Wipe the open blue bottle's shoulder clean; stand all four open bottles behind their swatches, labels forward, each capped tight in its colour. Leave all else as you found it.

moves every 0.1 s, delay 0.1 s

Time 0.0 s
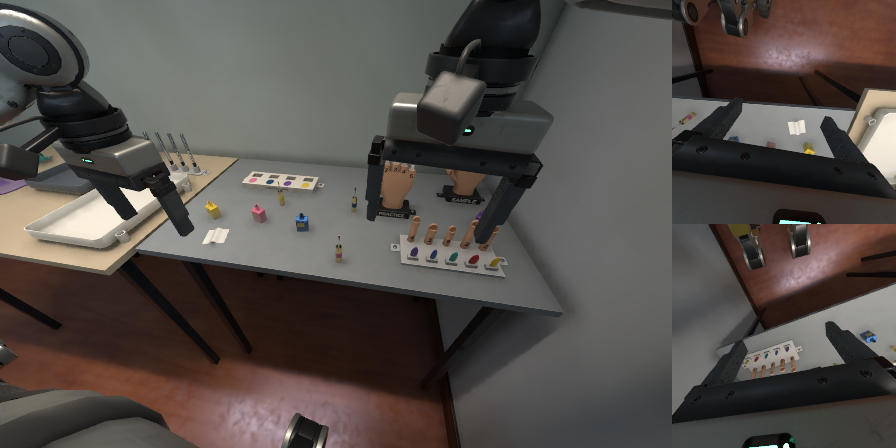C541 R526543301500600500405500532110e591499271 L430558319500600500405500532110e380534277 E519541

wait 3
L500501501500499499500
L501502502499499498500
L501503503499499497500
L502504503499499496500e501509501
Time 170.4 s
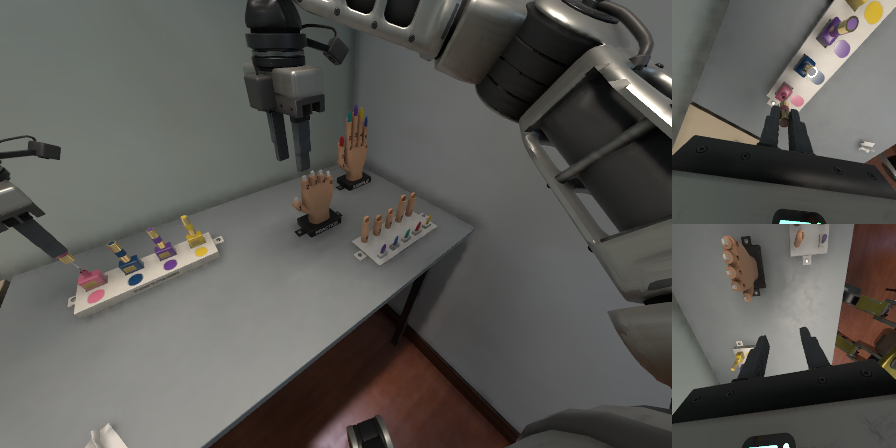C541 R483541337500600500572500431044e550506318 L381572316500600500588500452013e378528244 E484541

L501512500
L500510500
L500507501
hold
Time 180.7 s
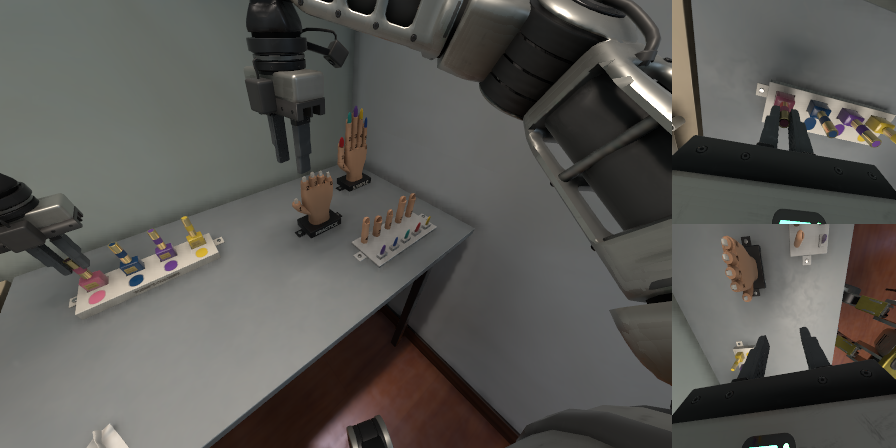C541 R483542337500600500572500431044e550505317 L381583316500600500583499556014e377532244 E484541

L500502499499522500500
L499502499499508500500
hold
hold
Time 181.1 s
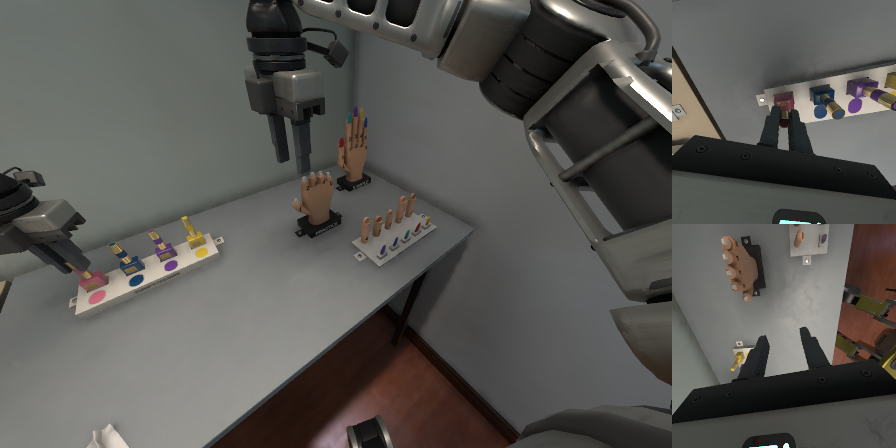C541 R483542337500600500572500431044e550505317 L381583316500600500597500524013e377532244 E484541

L499502500500501500517
hold
hold
hold
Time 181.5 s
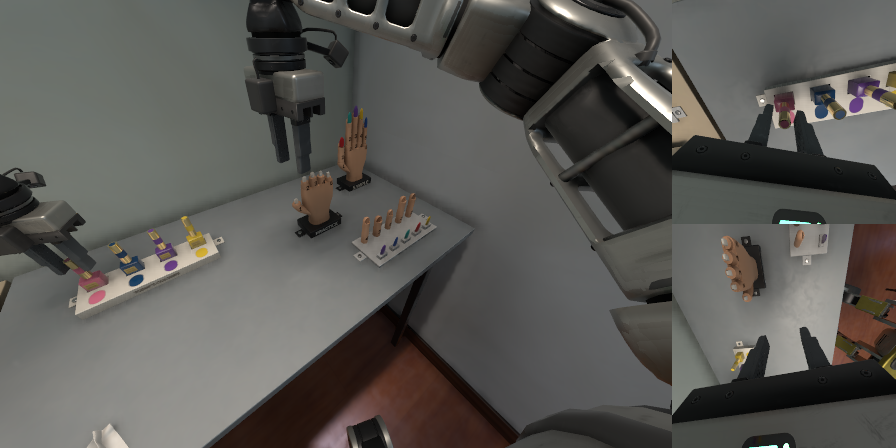C541 R483542337500600500572500431044e550505317 L381583316501600500597499523030e377532244 E484541

L501499500
L501494500
L500486500
L500476500
L500467500500499500500
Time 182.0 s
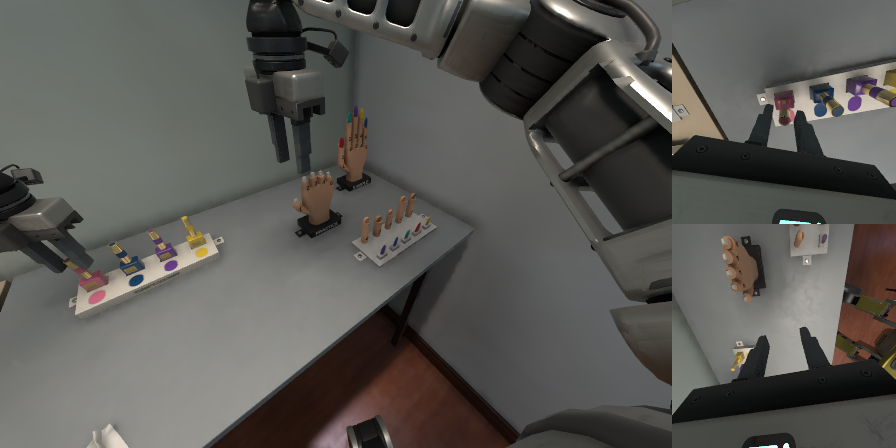C541 R483541337500600500572500431044e550505317 L381581316500600500597500523030e377531244 E484541

L500457500
L500451500500498500500
L500454500e505480507
L500463500499498500500
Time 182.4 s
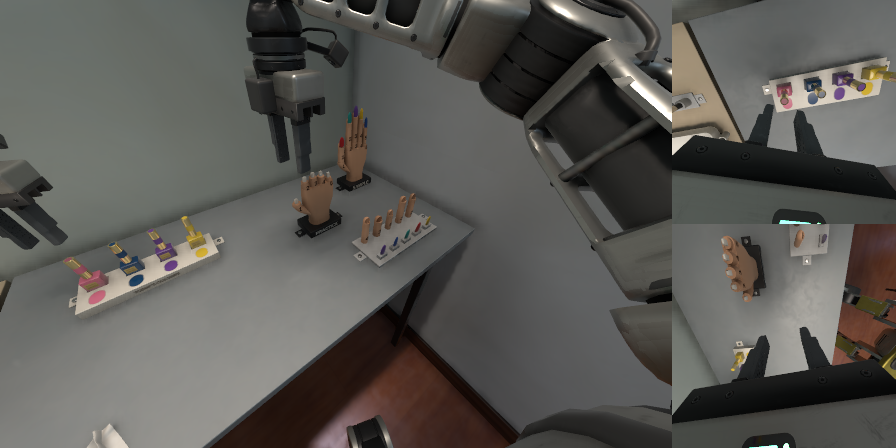C541 R483541337500600500572500431044e550505317 L381563316500600501597499524030e378526245 E484541

L500473500
L500482500500499500500
L500491500
hold
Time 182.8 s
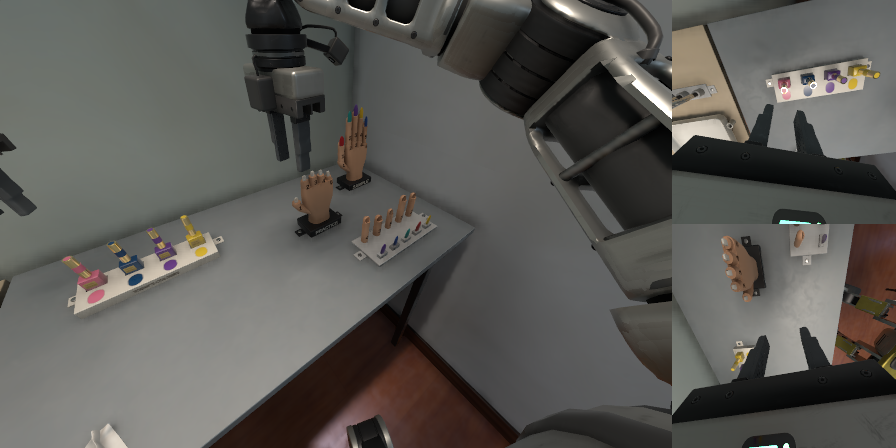C541 R483541337500600500572500431044e550504317 L381550316501600500597500526030e380519248 E484541

hold
hold
hold
L502501502500493500500
L504502503500485500500
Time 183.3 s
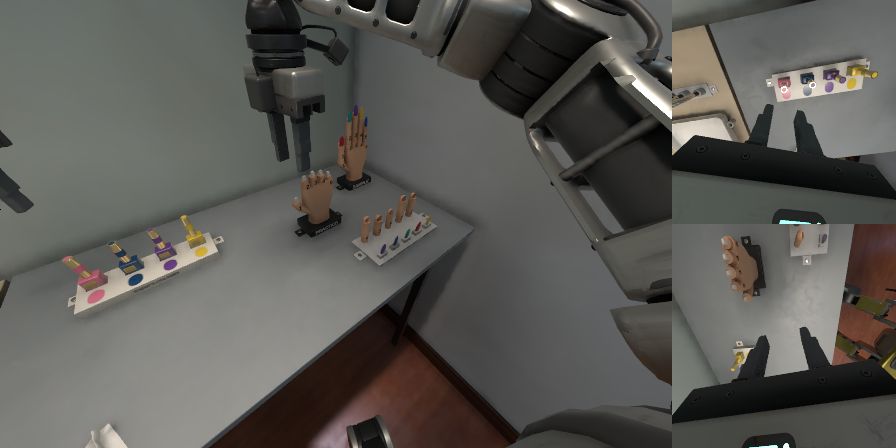C541 R483541337500600500572500431044e550504317 L381550316500600500595500530030e380519248 E484541

L506503505500474500500
L509504507500463500500
L511505509500454500500e504497508
L513506510500449500500
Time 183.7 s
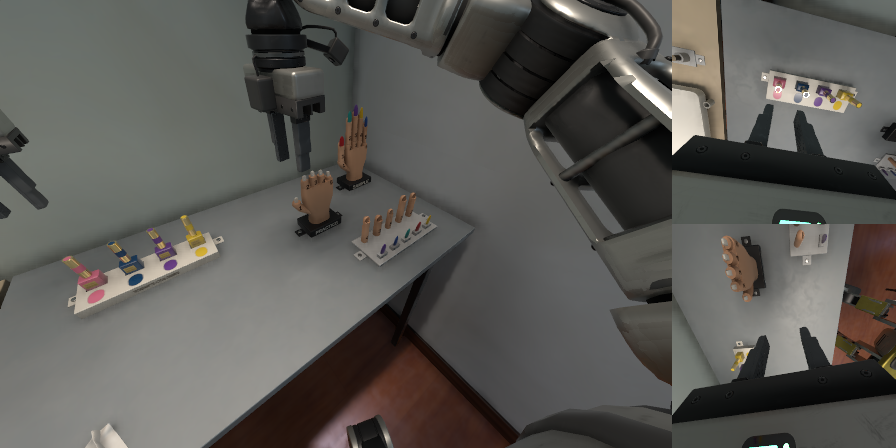C541 R483541337500600500572500431044e550504317 L385551319500600500569500572030e382519250 E484541

L513506510500446500500
L514506510500445500500
L513506510500445500500
L513505510500445500500e506498510
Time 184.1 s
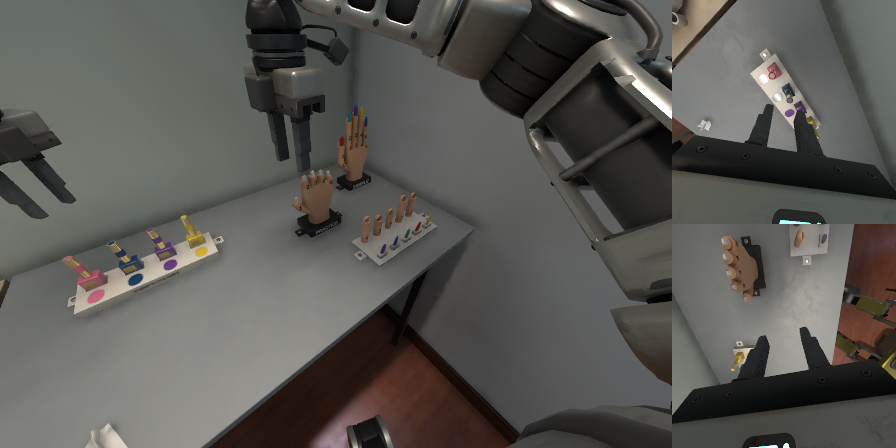C541 R483541337500600500572500431044e550504317 L390554323500600500497500600030e384520254 E484541

L513505510500445500500e506497509
L513505510500445500500e506499509
L514506510500445499500e506501509
L513506510500445499500e507500511
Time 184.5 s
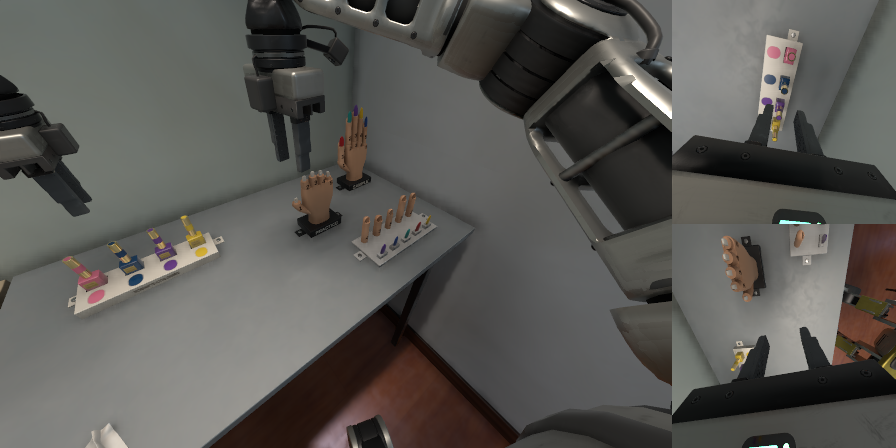C541 R483541337500600500572500431044e550504317 L396556327500600500426500567030e386519258 E484541

L513506510500445500500e507501510
L513506510500445500500e507501510
L514506510500445500500e507501509
L513506510500445500500e508501511
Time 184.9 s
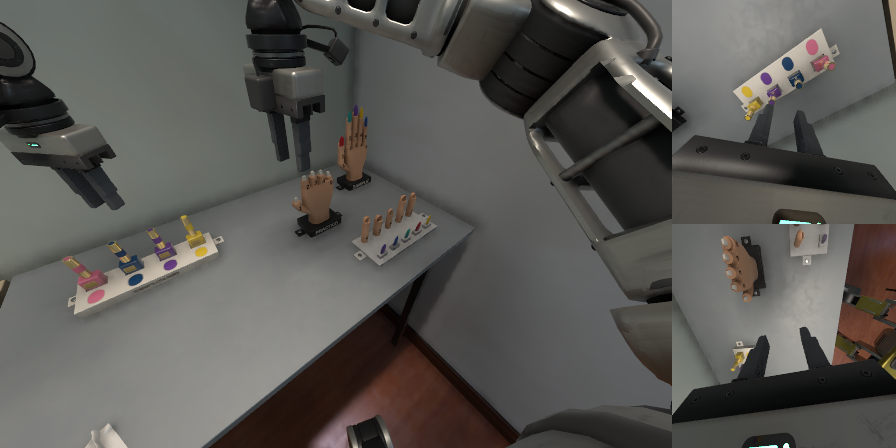C541 R483541337500600500572500431044e550504317 L401558331500600500400500504030e388520262 E484541

L513506511500445500500e509500511
L513506511500445500500e509501510
L513505510500445500500e508501508
L513506510500445500500e509499509
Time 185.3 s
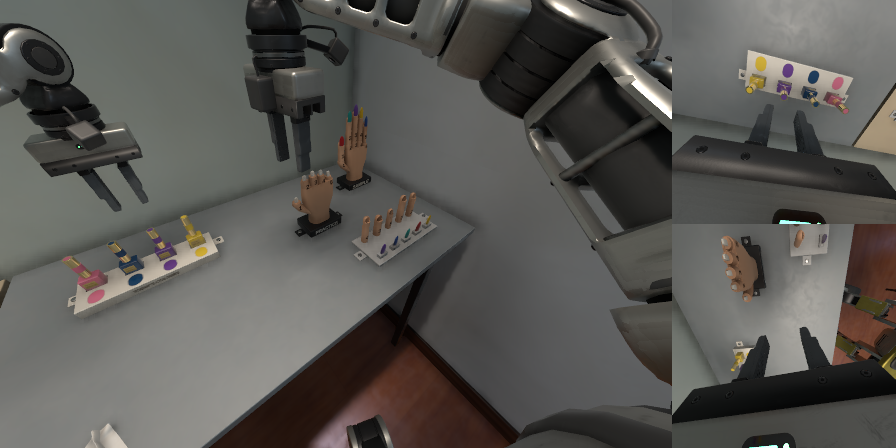C541 R483541337500600500572500431044e550505317 L407561336500600500428500431030e392520266 E484541

L514506510500445500500
L514505510501445500500
L513505510501445500500
L512506510500445500500
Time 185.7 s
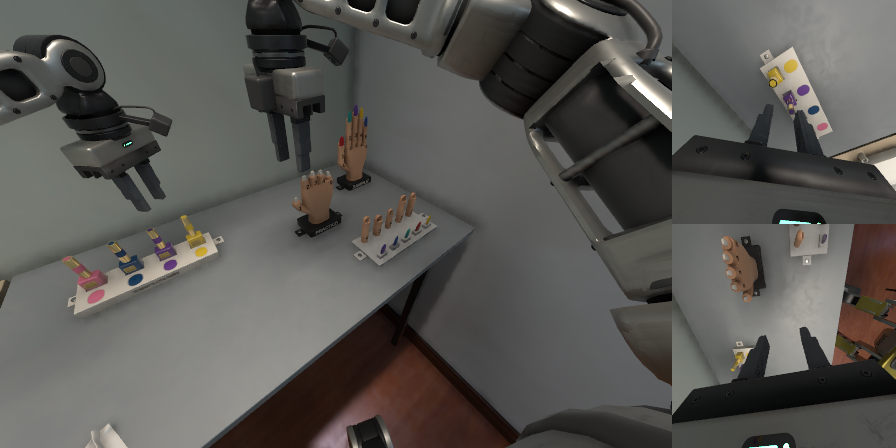C541 R483541337500600500572500431044e550504317 L412563340500600500500500400030e396520270 E484541

L512508510500449500500e510500508
L511510508500455500500
L508510506500465500500
L506511504500476500500
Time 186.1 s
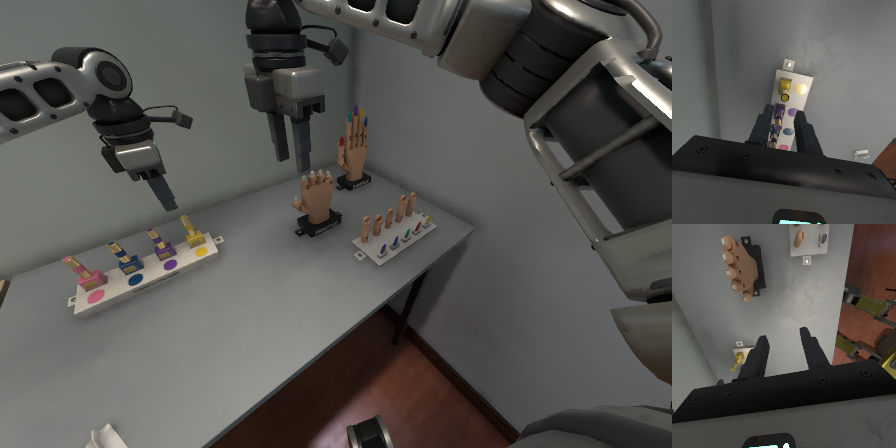C541 R483541337500600500572500431044e550504317 L417567344500600500568500427030e401521275 E484541

L503508503500487500500
L501505501500495500500
L500503500
hold
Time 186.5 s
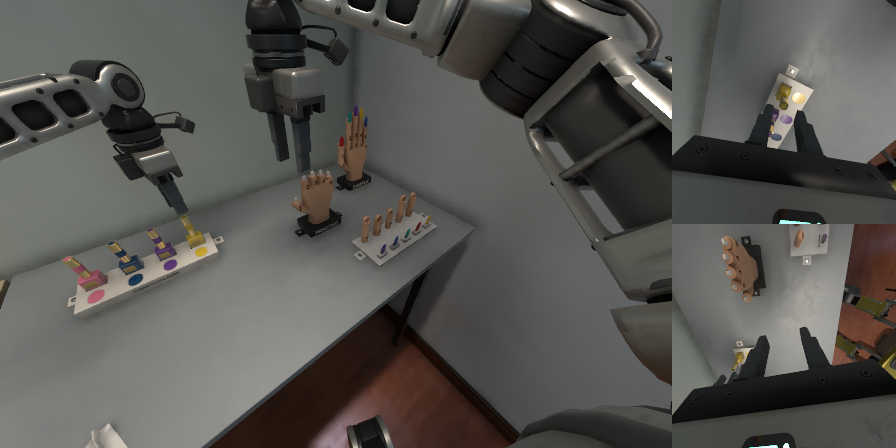C541 R483541337500600500572500431044e550504317 L418570345500600500577500436030e402522275 E484541

hold
hold
L500504500
L500510500
L499517500
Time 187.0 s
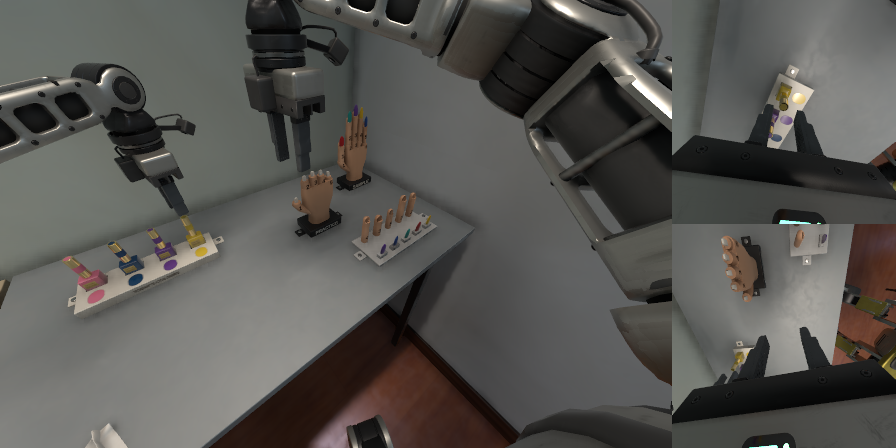C541 R483541337500600500572500431044e550504317 L418571345500600500577500436030e401523275 E484541

L499521500
L500520500
L500516500
L500508500
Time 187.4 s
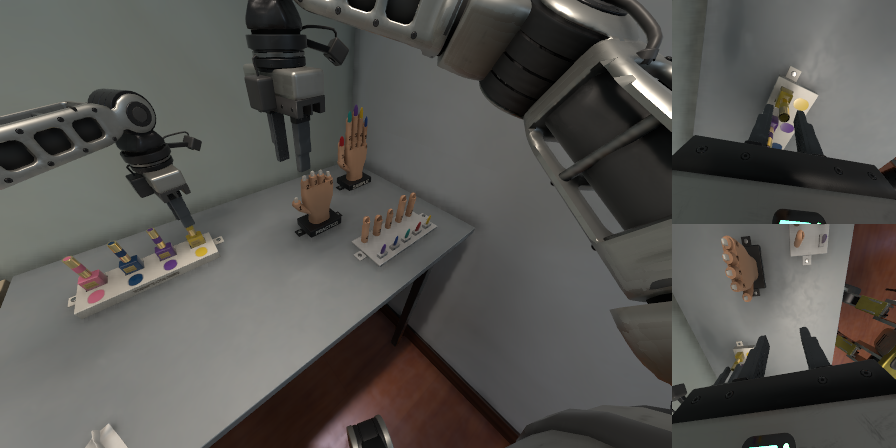C541 R483541337500600500572500431044e550504317 L418579345500600500577500436030e401527275 E484541

hold
hold
L500500500501500500470
L500500500
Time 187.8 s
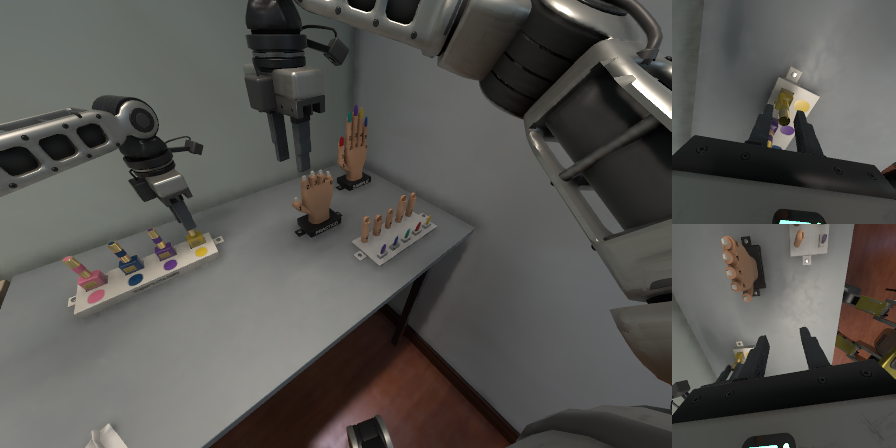C541 R483541337500600500572500431044e550504317 L418580345500600500577500436027e400528275 E484541

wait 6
L499500500
hold
hold
L499501501
L499501501500503500500
L499502500500517500500
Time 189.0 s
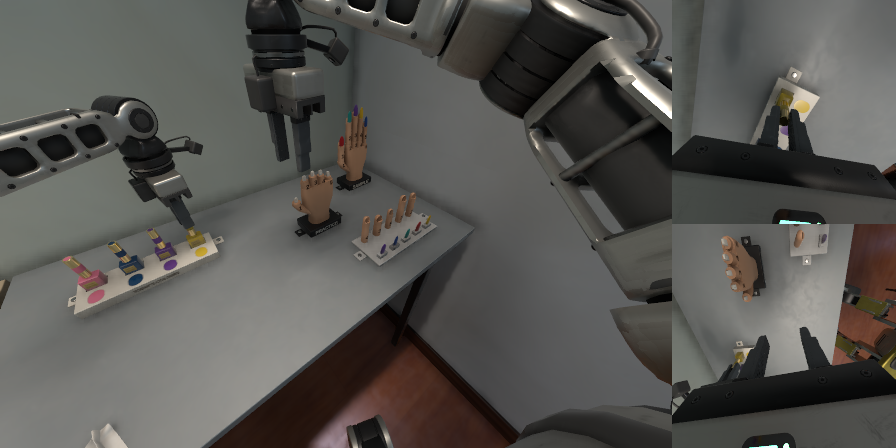C540 R483541337500600500572500431044e550504317 L418581345500600500576500434013e400528275 E484541

L499502500500535500500e500497500
L499502500500549500500
L499502500500557500500
L499502500500561500500
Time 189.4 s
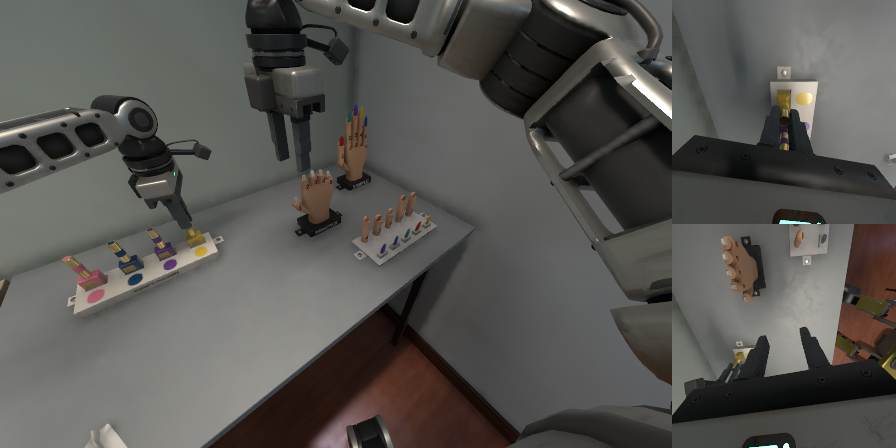C541 R483541337500600500572500431044e550504317 L418580345500600500532500405013e400527275 E484541

L499502500501562500500e499499500
L499502500501562500500
L499502500501562500500
L499502501501561500500
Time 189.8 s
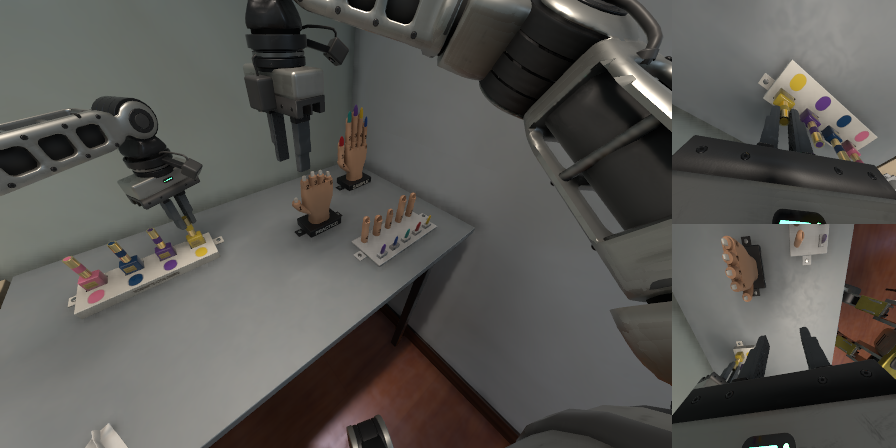C541 R483541337500600500572500431044e550504317 L418581345500600500436500423013e400528275 E484541

L499502501501561500500
L499502501501561500500e500499501
L499502501501561500500
L499502501501561500500
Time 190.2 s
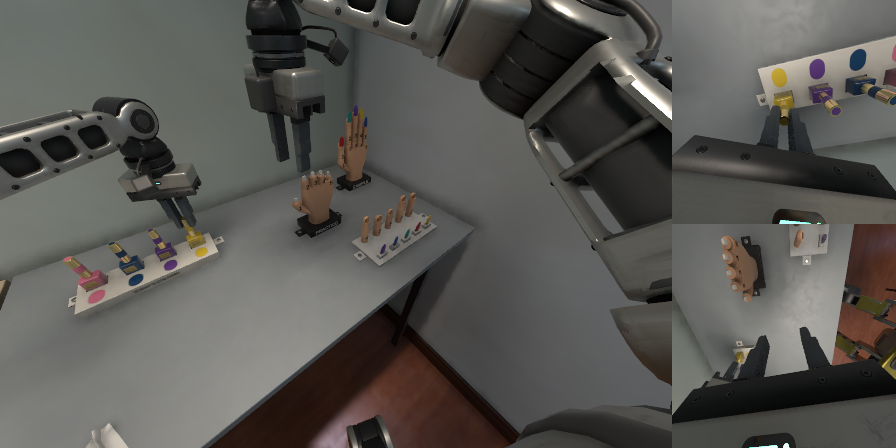C540 R483541337500600500572500431044e550505317 L418581345500600499401500490013e400529275 E484541

L500502501501561500500
L500502501501561500500e499501499
L500502501501561500500
L499502501501562499500
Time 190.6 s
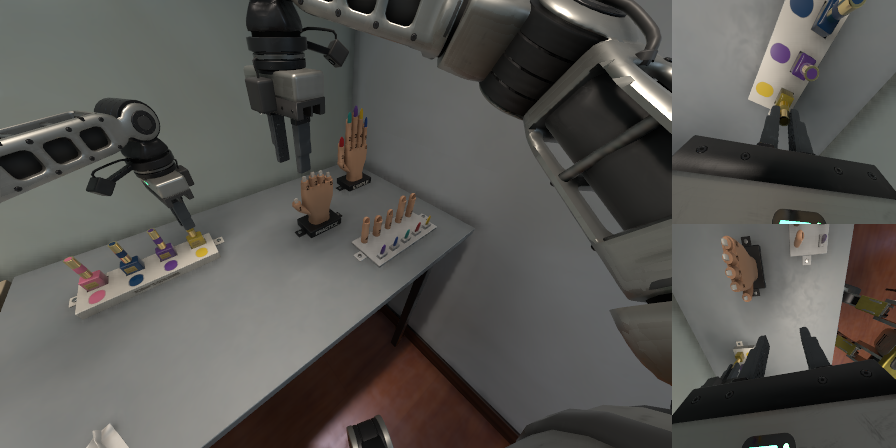C540 R483541337500600500572500431044e550505317 L418581345500600499429500571013e400529275 E484541

L499502501500562499500e500500500
Re499503501 L500502501500561500500
L500502500501561500500
L500502500501561500500
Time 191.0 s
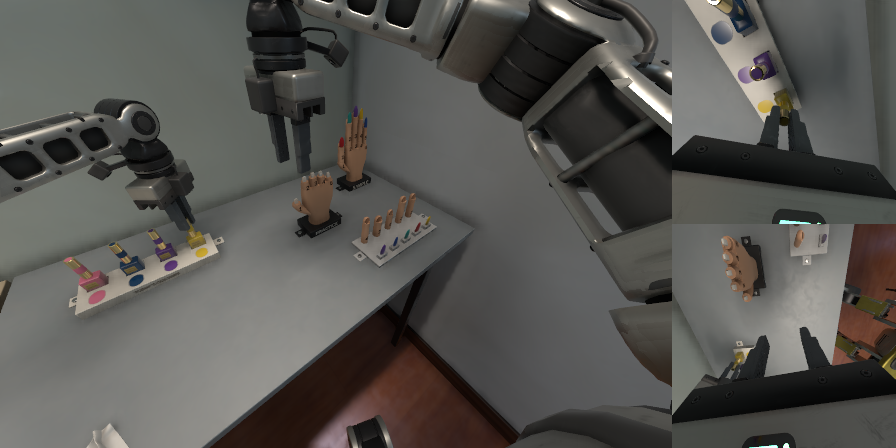C540 R483541337500600500572500431044e550505318 L418581345500600500511500599013e400529275 E484541

L500502501500561500500e501499501
L500502501500561500500
L500502501500561500500
L500502500500555500500
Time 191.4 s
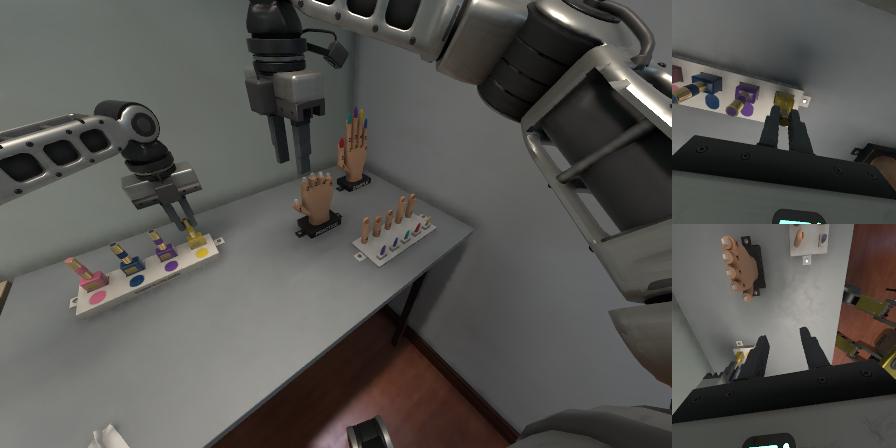C540 R483542337500600500572500431044e550506318 L418582345500600500589500545014e400530275 E484541

L500502499500546500511
L500502499500528500500
L500501500
L501499500500502500500
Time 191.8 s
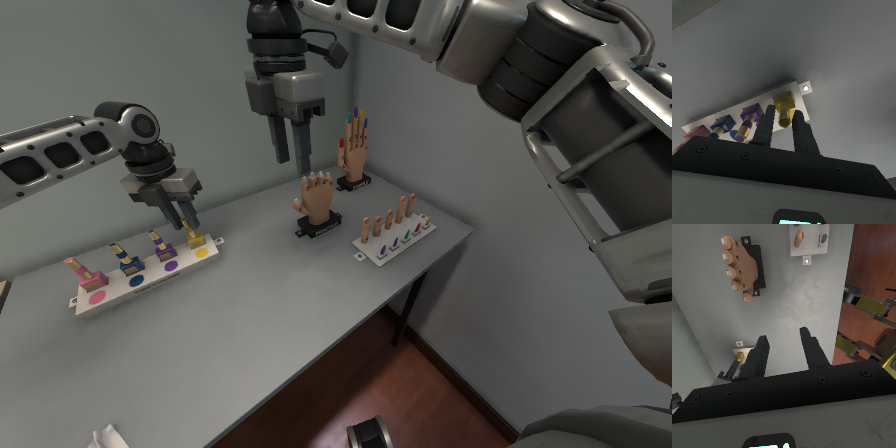C541 R483542337500600500572500431044e550506318 L418583345500600500600500503025e400531275 E484541

L501499500500498500500
Re500500499 L500500500500486500500e500496500
L500500500500471500500
L500499500500457500500
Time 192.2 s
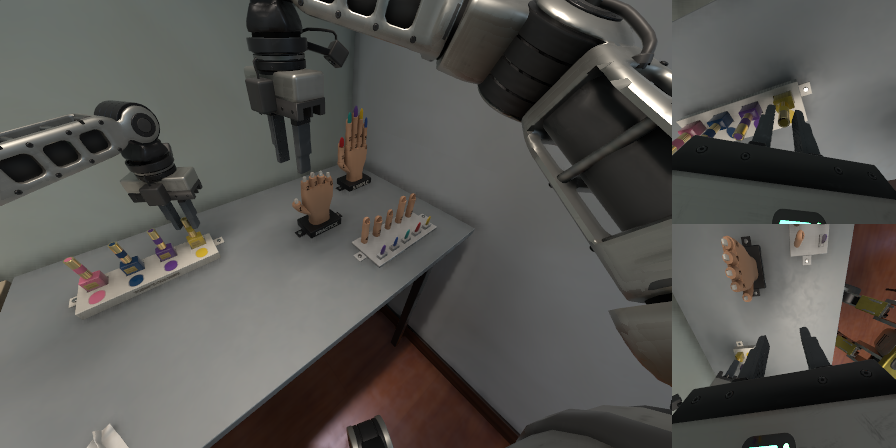C541 R483541337500600500572500431044e550505317 L418582345500600500599500517025e400530275 E484541

L500499500500448500500
L500501500500443500500e500500500
L500501500500442500500
L500500500500442500500
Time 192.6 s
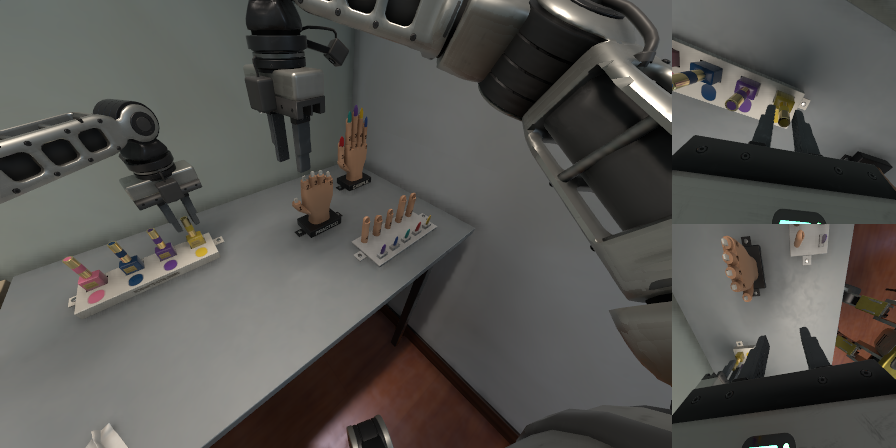C541 R483541337500600500572500431044e550505317 L418582345500600500560500580025e400529275 E484541

L500500500500442500500e501499502
L500500500500442500500
L500499500500442500500
L500500500500442499500e500497500
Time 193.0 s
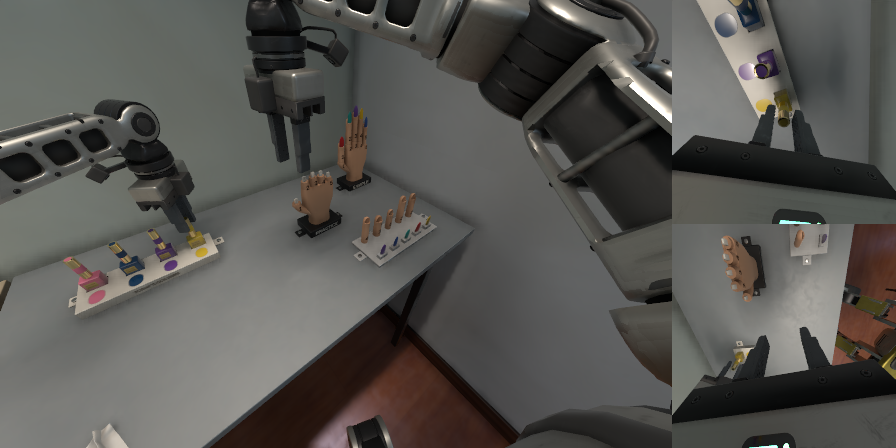C541 R483541337500600500572500431044e550505317 L418582345500600500480500598025e400530275 E484541

L500500500500442499500
L500499500500442500500
L500500500499442500500
L500501500499442500500e502499502
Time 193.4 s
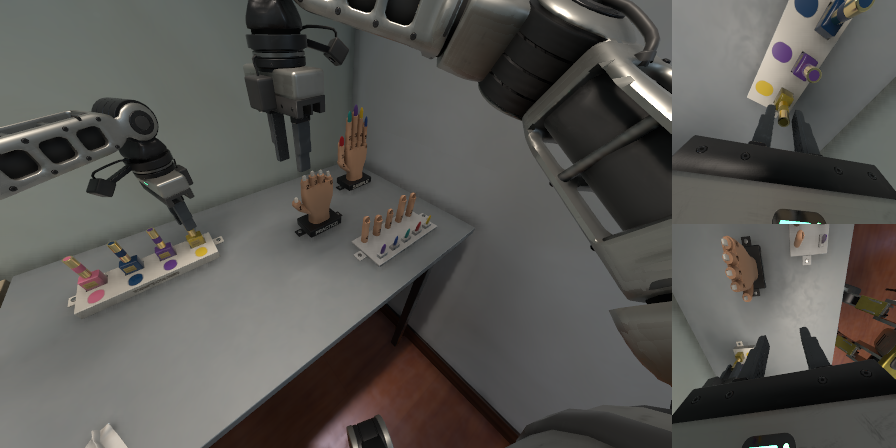C541 R483541337500600500572500431044e550505317 L418581345500600500413500550025e400529275 E484541

L500501500500442500500
L500499500500442500500
L500500500500442500500
L500500500500442500500e500498500
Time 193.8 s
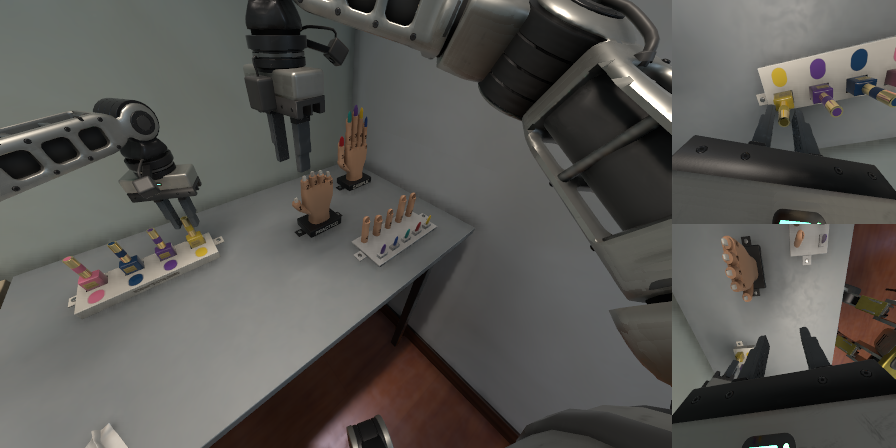C541 R483541337500600500572500431044e550505317 L418581345500600500405500468025e400529275 E484541

L500500500500442500500
L500499500500442500500
L500500500500444500500e500499500
L500500500500452500500
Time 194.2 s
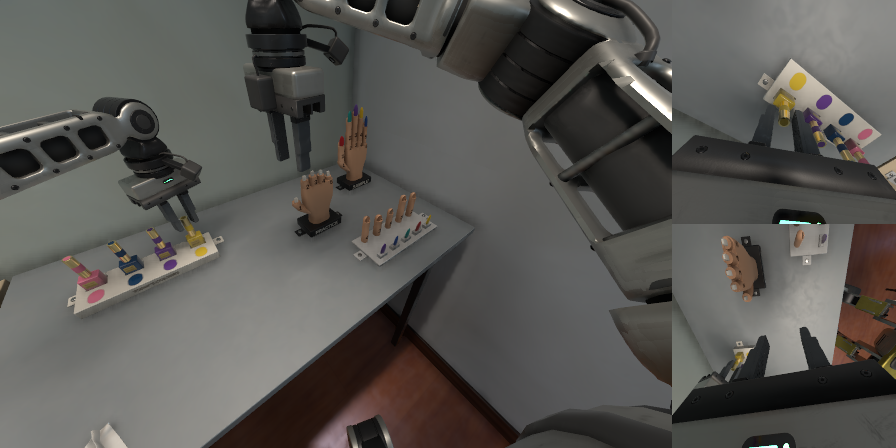C541 R483541337500600500572500431044e550505317 L418581345500600500470500404025e400529275 E484541

L500500500500462500475
L500501500500478500500
hold
L500500500
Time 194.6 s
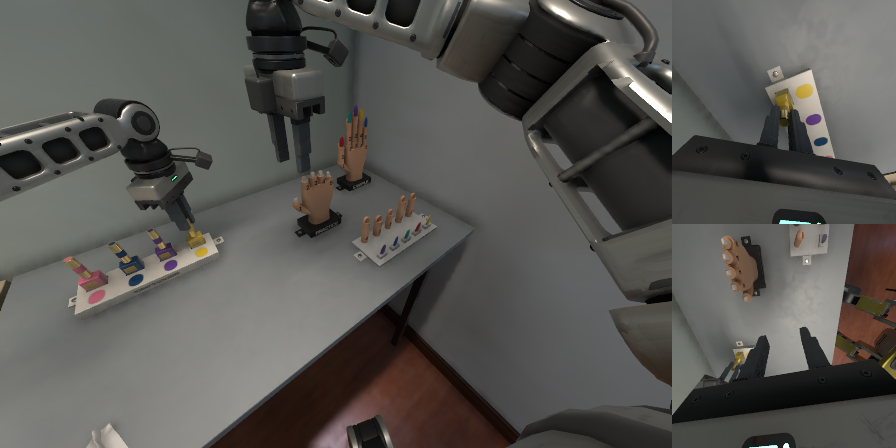C541 R483541337500600500572500431044e550505317 L418582345500600500506500400013e400529275 E484541

L500500500500502500500
L500500500500514500500
L500500500501529500500
L500501500501544500500e499499500
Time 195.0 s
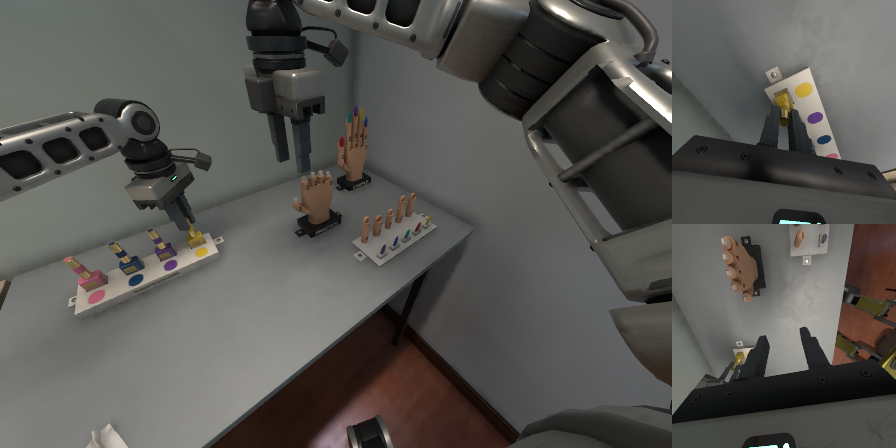C541 R483541337500600500572500431044e550505317 L418582345500600500493500400013e400529275 E484541

L500501500500553500500
L500501500500557500500
L500501500500559500500e500499500
L500501500500559500500
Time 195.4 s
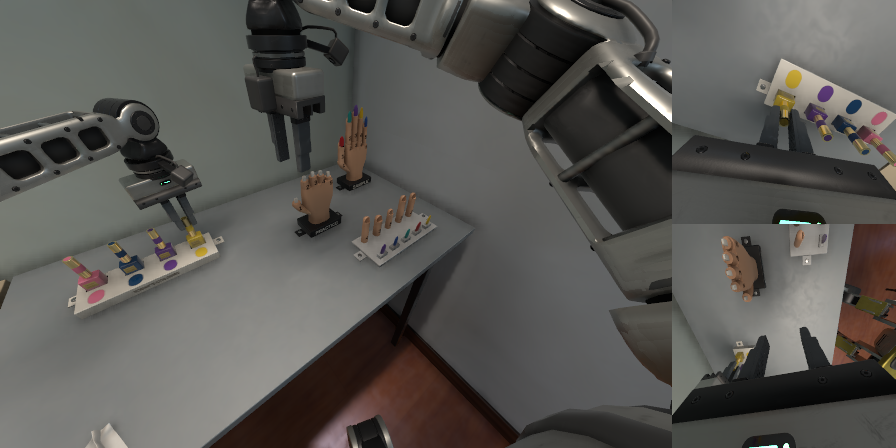C541 R483541337500600500572500431044e550505317 L418582345500600500419500441014e400529275 E484541

L500501500500559500500
L500502500500559500500
L500502500500559500500e500501500
L500502500500559500500
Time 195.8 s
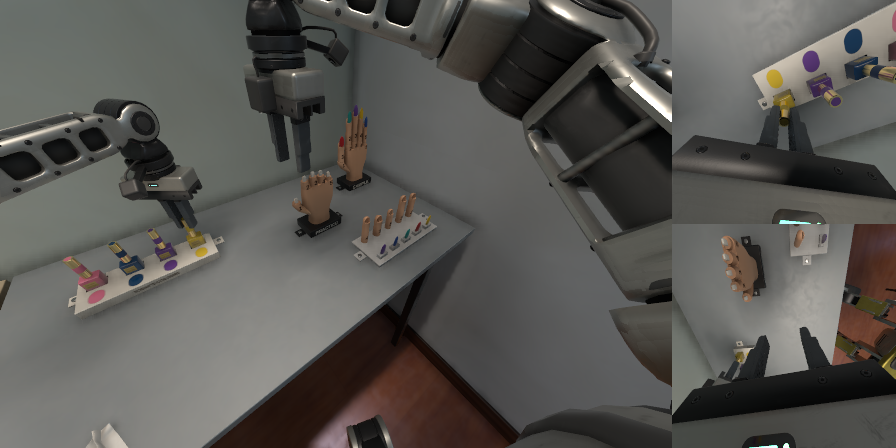C541 R483541337500600500572500431044e550505317 L418582345500600500402500521014e400529275 E484541

L499502500500559500500
L499502500500559500500e500498499
L499502500500559500500
L499502500500558501500
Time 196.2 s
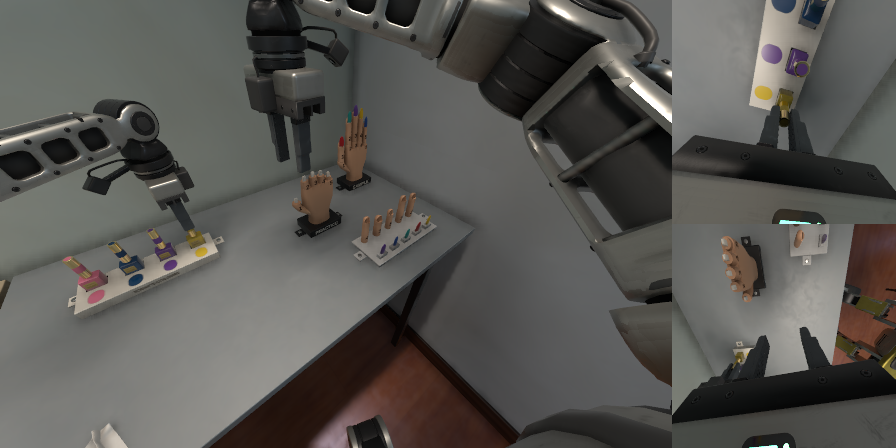C540 R483541337500600500572500431044e550504317 L418581345501600500442500582014e400528275 E484541

L499502500501559501500
L500502501501559500500
L500502501500559500500e500500499
L500502501500559500500
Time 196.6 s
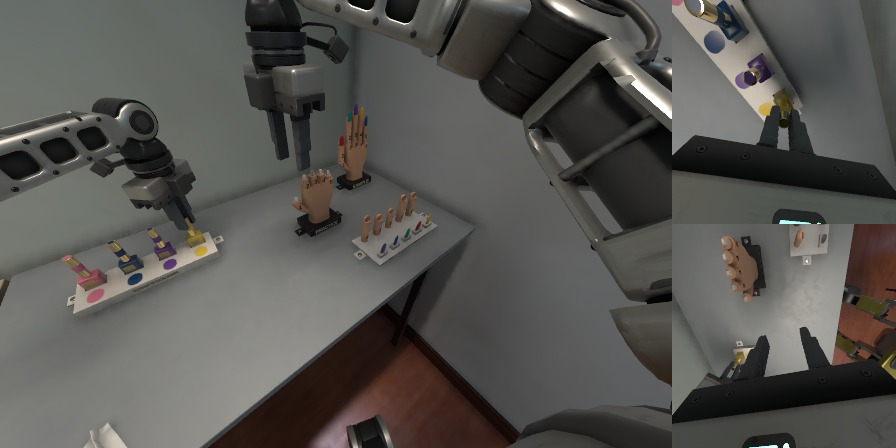C541 R483540337500600500572500431044e550505317 L418581345500600500523500597014e400529275 E484541

L500502500500559500500
L500502500501559500500e499500500
L500502500501557500500
L500502500500549500500
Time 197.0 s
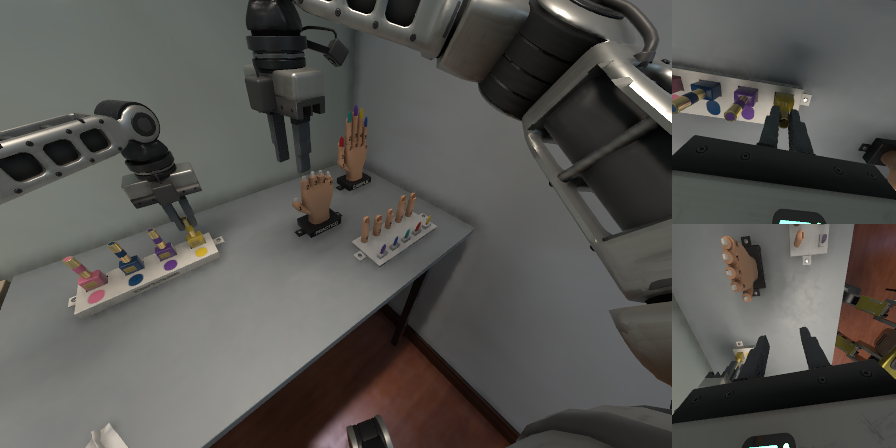C541 R483541337500600500572500431044e550505317 L418582345500600500588500548014e400530275 E484541

L500502500500539500500
L500502500500523500500
hold
hold
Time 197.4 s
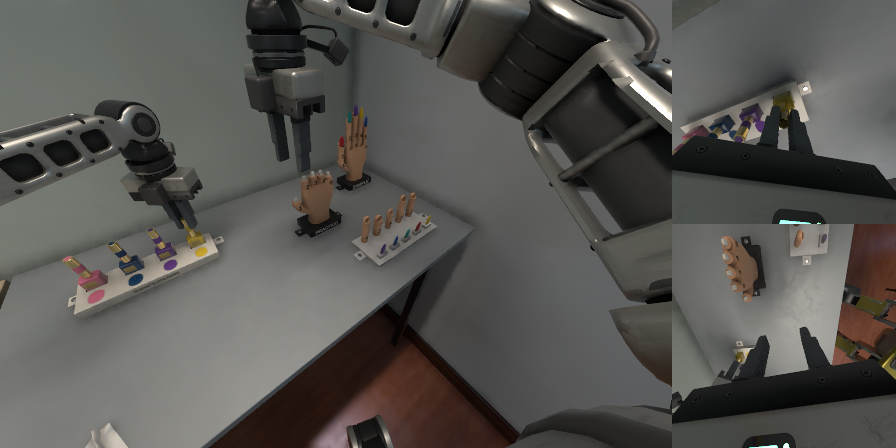C540 R483541337500600500572500431044e550505317 L418582345500600500600500504013e400530275 E484541

hold
L499502500500501500517
hold
hold
hold
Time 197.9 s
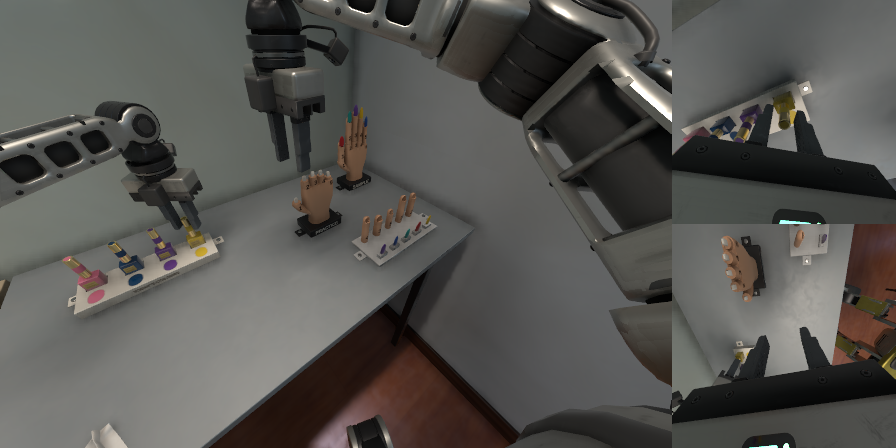C541 R483541337500600500572500431044e550505317 L418583345500600500600500503030e400530275 E484541

L500496500
L500490500
L500481500
L500471500500499500500e502482500
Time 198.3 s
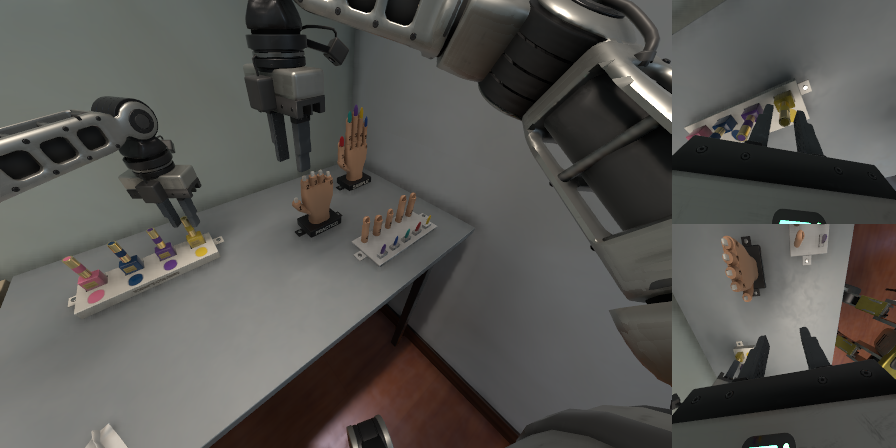C541 R483541337500600500572500431044e550505317 L418580345500600500600500503030e400529275 E484541

L501462500500498500500
L500453500500497500500
L500453500500497500500
L500458500500497500500
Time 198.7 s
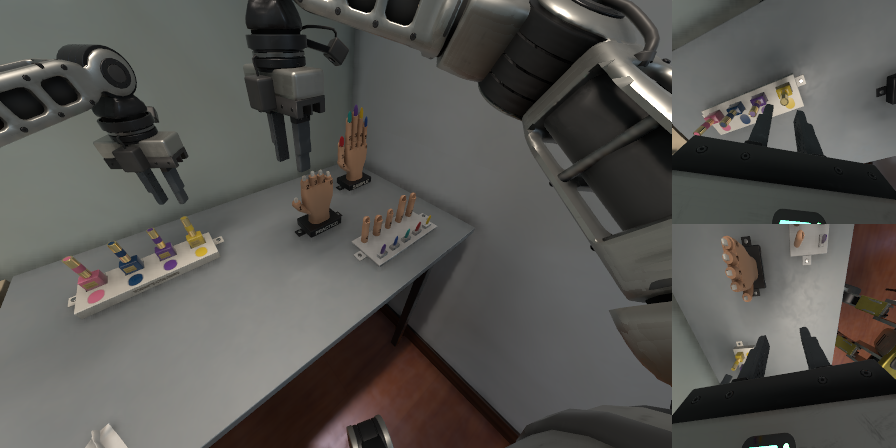C541 R483541337500600500572500431044e550505317 L418563345500600500600500506030e402521275 E484541

L501468500499497500500
L500478500499497500500
L500487500
hold
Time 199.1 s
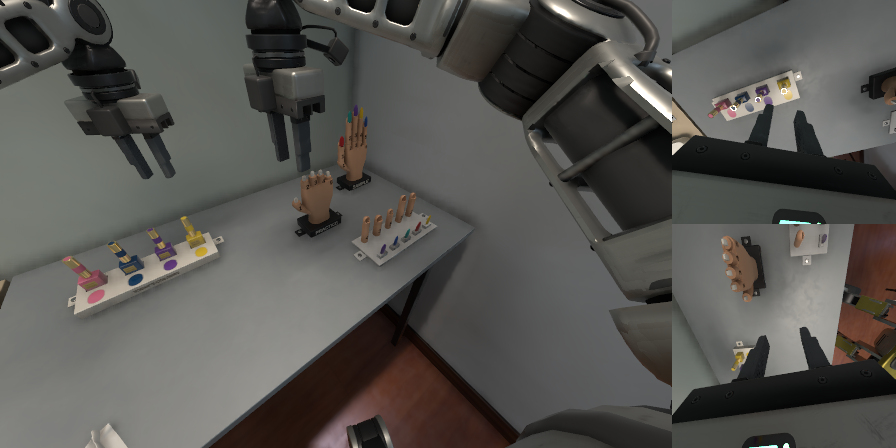C541 R483541337500600500572500431044e550505317 L418550345500600500599500510030e405515276 E484541

hold
L500500500
hold
hold
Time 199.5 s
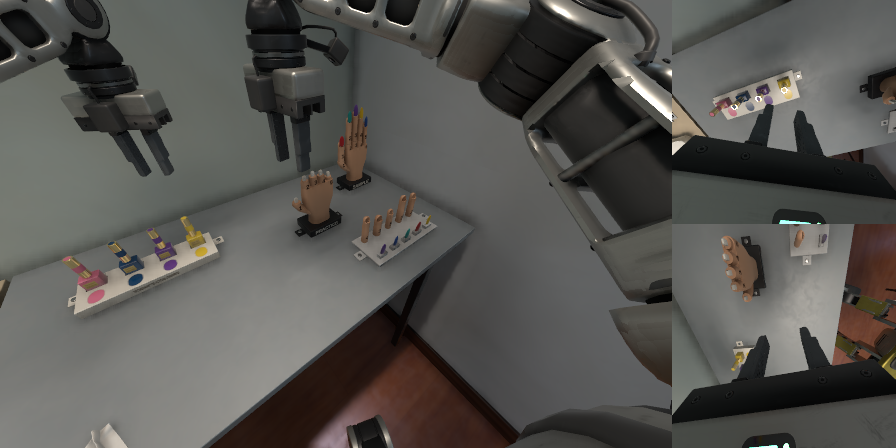C541 R483541337500600500572500431044e550505317 L418550345500600500599500510030e406514277 E484541

hold
hold
hold
hold
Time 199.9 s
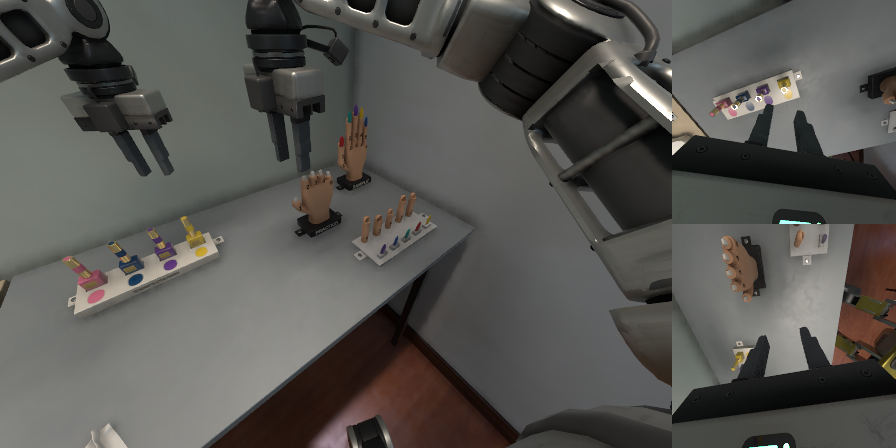C541 R483541337500600500572500431044e550505317 L418550345500600500599500510030e406514277 E484541

done
